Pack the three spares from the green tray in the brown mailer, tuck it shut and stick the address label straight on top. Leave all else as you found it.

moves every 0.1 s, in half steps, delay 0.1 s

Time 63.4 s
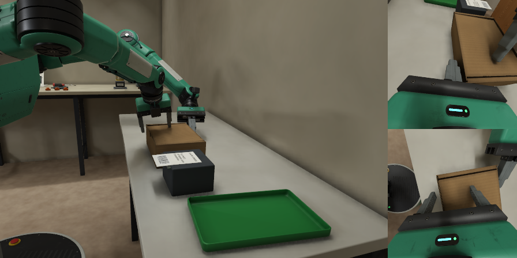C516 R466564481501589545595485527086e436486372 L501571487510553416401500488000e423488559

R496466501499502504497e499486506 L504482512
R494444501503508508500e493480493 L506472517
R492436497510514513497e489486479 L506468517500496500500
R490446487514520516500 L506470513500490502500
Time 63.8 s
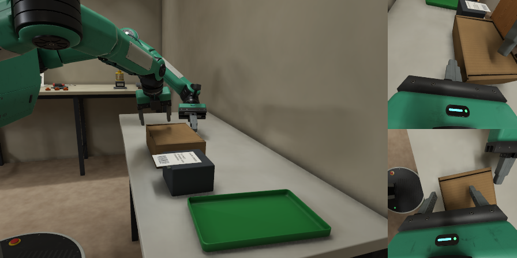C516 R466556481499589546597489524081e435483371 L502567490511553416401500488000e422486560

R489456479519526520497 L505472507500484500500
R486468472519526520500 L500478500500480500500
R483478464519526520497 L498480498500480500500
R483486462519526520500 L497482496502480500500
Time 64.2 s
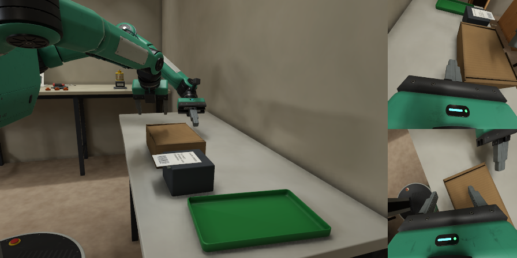C516 R464548476497582557600501505075e431483361 L503562491521553418403500476000e419481563

R484490460519528520500 L497482496502478500500
R484492460519528522500 L498484498500478500500e488488518
R486496459519526522495 L498484498500478500500e488490518
R488498459519526520500 L496484499500478502500e490490514
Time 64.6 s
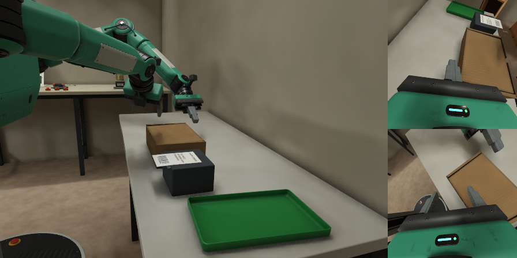C516 R461546467498572569598517486070e424487347 L503559491534553422408500461000e416476566

R488500459519526520497 L496482499500478502500e489490512
R488500459519526520500 L498482498500478500500e491490509
R490502459519526520497 L498484498500478500500e493494509
R492502459517526520500 L496484499500480500500
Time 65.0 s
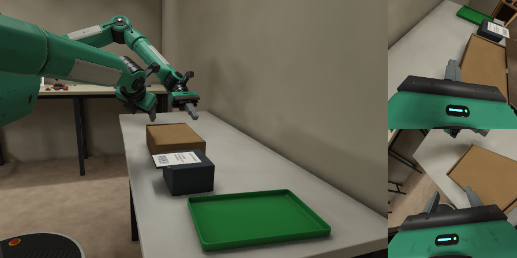C516 R459546458502562579589534471064e416493335 L503555490546554429416500446000e413473570

R494502458517526520497 L496484501500480500500
R496502458519526520500 L496482501500478500500
R496504458519526520497 L496482501500478500500
R496504458519526520500 L496484499502480500500
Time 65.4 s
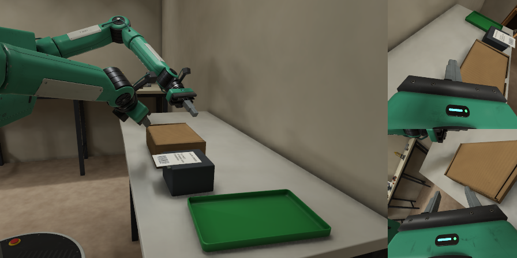C516 R459547448510552585576551460058e407499324 L502552490556554437426500433000e410472574

R498504458519526520500 L498484500502478500500
R500506458519526520500 L498484500500478500500
R500506458517526520495 L496484501500478500500
R502506457517526520500 L494484501500478500500e500526514
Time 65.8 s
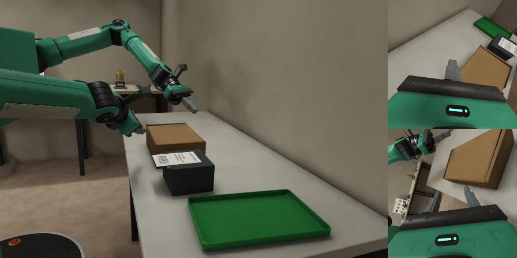C516 R459548439520542589559567455053e396505316 L502549490566554447437500422000e409475578

R504506457519528520497 L492482499502480502500e501516508
R504508457519528520500 L487484496505488505500e503490492
R504508457519526518497 L482484488509498509500e503466477
R508508456519526520500 L480490485510508511500e500456472
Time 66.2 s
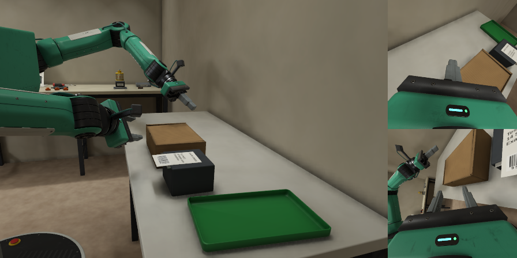C516 R460550429532534588538581455047e386509311 L501546489570557457447501415000e409477580

R510510456517526520497 L480496487510514513500e500458470
R510510456517526520500 L483498490510516511500e500464472
R510510456519528520497 L483498490510518511500e501476480
R512510458519528520500 L481498491510516511500e503502495
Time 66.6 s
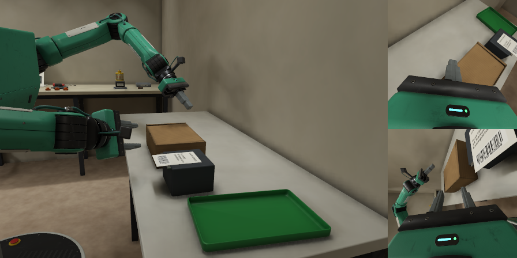C516 R463553419545528585517591461041e377512307 L497545486560566455439502421000e408469575

R514510458517526520500 L480498489508516511500e507526509
R514512458517526518500 L481498491508518511500e510536513
R515512460519526518495 L481496491508518511500
R517514459517526520500 L481498491509516509500
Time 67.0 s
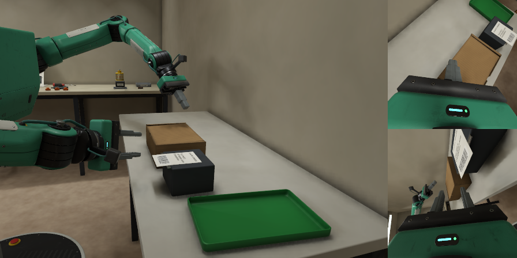C516 R466556409558524578497596473036e370515305 L494545483549574453429502429000e409471575

R517514459517526520500 L483498490507516509500
R514512466516522516500 L485498492507514509500
R513514474514518514497 L487498496505510507500
R509508481509514509500 L489496495505508503500
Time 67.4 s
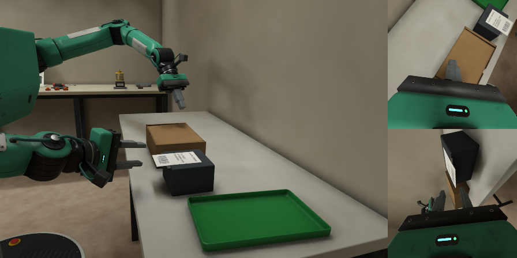C516 R470559401567523570480597487033e365519304 L491545481538579453422500437000e411475576

R504504487505510505500 L492498499503506504500
R499502494503506504500
hold
hold
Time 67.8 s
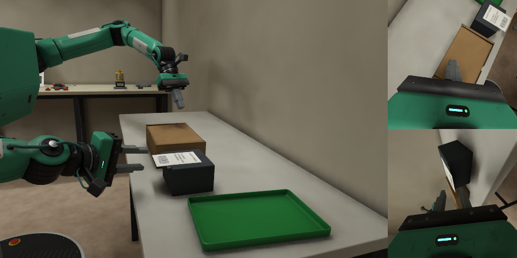C516 R471560398570524567475597492033e363522304 L490545481535581453420500440000e411476575

L498498500
hold
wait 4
R506500513
R517502524
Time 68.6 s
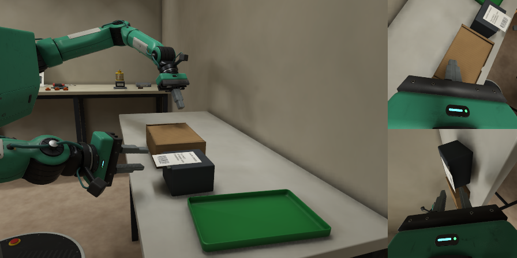C516 R471560399571524567475597492033e363523304 L490545481535581453420500440000e411476575

R524504527
R524506525
R519506524
R517504520
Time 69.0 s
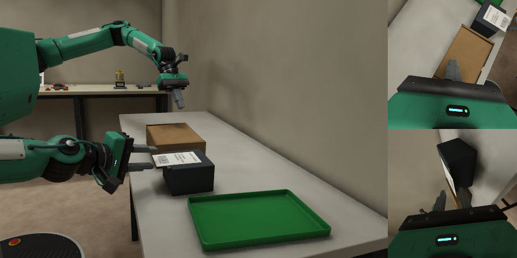C516 R477561404570524567475597492033e370526306 L490545481535581453420500440000e411476575

R508502513
hold
hold
R498498502500500500467
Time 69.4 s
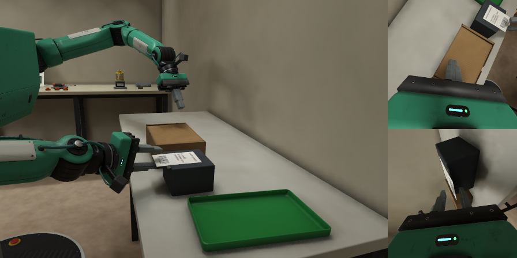C516 R479562406570524567475597492033e373528308 L490545481535581453420500440000e411476575

R498498502
hold
hold
hold
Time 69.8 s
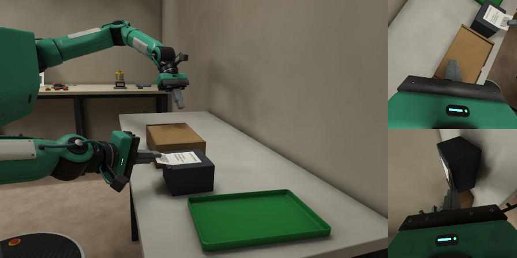C516 R479561406571523567476597492000e373528308 L490544481535581453420500440000e411476575

hold
R496482501
R496458501
R496430501
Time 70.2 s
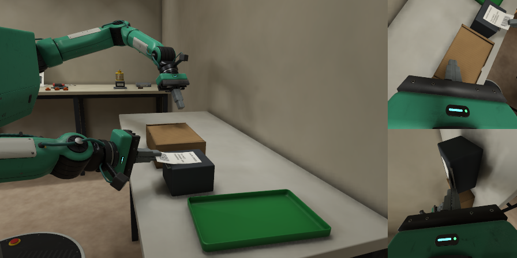C516 R479559406570523567475597492000e373527308 L490545481535581453420500440000e411476575

R494418503e503448494
R493420521e510466499
R494436543
R494466574
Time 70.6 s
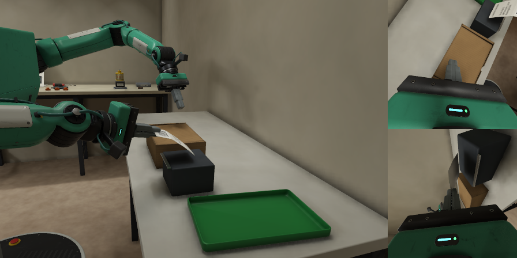C516 R478543409570524567475597492000e374517306 L489544481535581453420500440000e411476575

R493498596
R492514606
R490514606
R488510607
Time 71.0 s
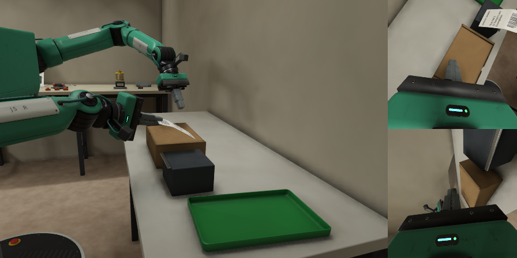C516 R478543429570524567475596492000e386526313 L490545481535581453420500440000e411476575

R490508606500500498500
R490506606
R490506604
R492504590
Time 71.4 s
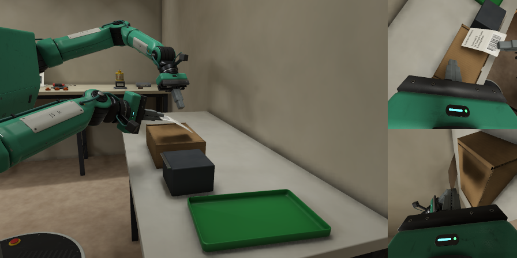C516 R476545451570523567475597492000e401541326 L490545481535581453420500440000e411476575

R494502572
R494498545
R493498525
hold
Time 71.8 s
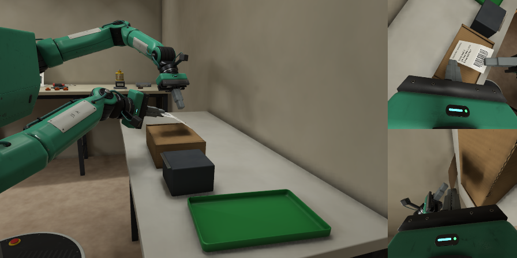C516 R475546464570524567475597492000e410549339 L490545481535581453420500440000e411476575

hold
R498498500
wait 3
R500498500
hold
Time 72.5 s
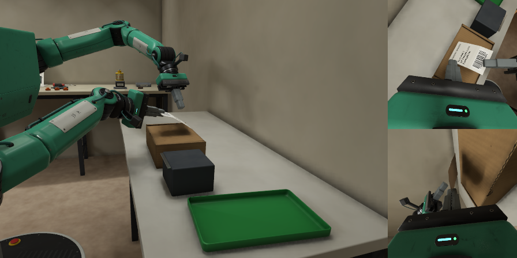C516 R475546465570524567475597492000e411549340 L490545481535581453420500440000e411476575

hold
hold
R496514499 L502512486
R494528497 L506524469
R494538497 L510534456
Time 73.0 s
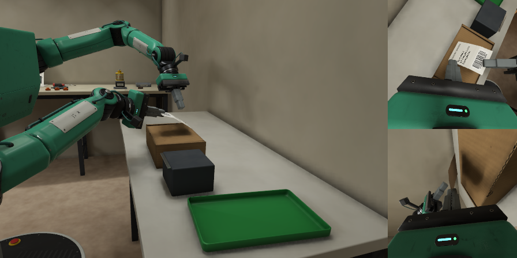C516 R475547465570524567475597492000e410550340 L490545480535581453420500440000e412477574

R494538497 L512536454
R494536497 L510538454
R494530499 L510536458
R494518501 L506534471
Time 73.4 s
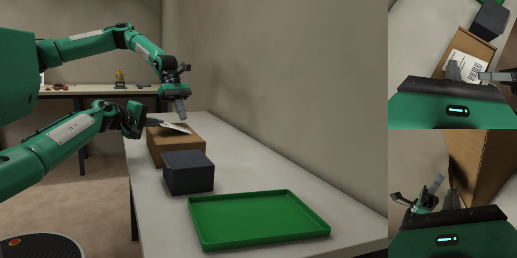C516 R474555464570524567475597492000e406555340 L493553470535581453420499440000e418480565

R496506501 L502532486
L499528496
L498522498
L498510500
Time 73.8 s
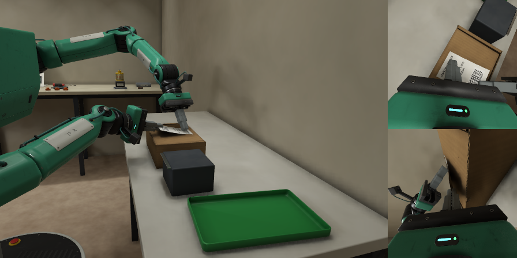C516 R474558464570524567475597492000e405556340 L494561466535581453420499440000e421484561

hold
hold
R496498503500500500513
hold
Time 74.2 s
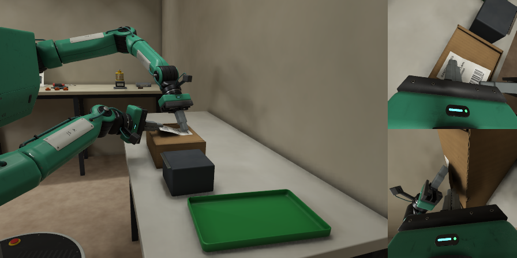C516 R474558464571523567475597492000e405556340 L494561466535580452420500440000e421484561

hold
hold
R490496499
R477494493
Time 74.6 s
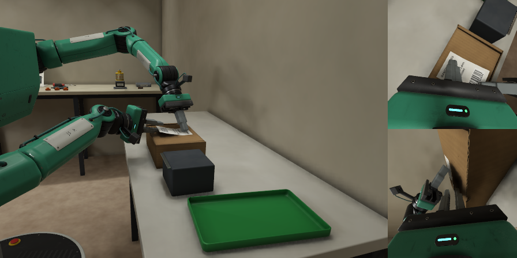C516 R473558464571523567475597492013e405556340 L494561466535580452420500440000e421484561

R464490487
R455488484500502500500
R466484472500508500507 L496502501
R488480455500518500500 L494488499
